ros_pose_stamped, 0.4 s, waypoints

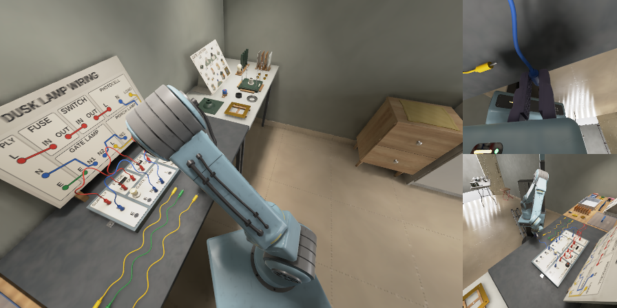R 431 161 59, -11 -9 -99, 64 -77 0, 12. Base. Camera 14 165 677, 63 -17 -76, -26 -97 0
pose: {position: {x: 0.4307, y: 0.1611, z: 0.0594}, orientation: {x: 0.937, y: 0.341, z: -0.069, w: 0.024}}
gripper: {position: 0.0116}
base: {forward: 0.0000, left: 0.0000, turn_left: 0.000}

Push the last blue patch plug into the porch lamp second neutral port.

pose: {position: {x: 0.4530, y: 0.1758, z: 0.1404}, orientation: {x: 0.901, y: 0.414, z: 0.114, w: -0.057}}
gripper: {position: 0.0003}
base: {forward: -0.0002, left: -0.0001, turn_left: 0.000}
